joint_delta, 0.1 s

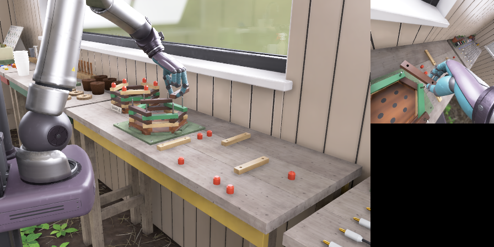R joints -27 19 21 93 -45 73 105, 466 249 151, 0 4 -100, 75 -66 -2, 15, tips 15 36 125, 22 67 126, 3 66 126, -10 40 66, -22 39 60. Torso joints 516. Base. Camera 91 -819 422, 34 88 -32, 93 -36 -1

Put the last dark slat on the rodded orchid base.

R496503504493505502497485t500513496i501495498m501493498r500501500l500500500 B500500500
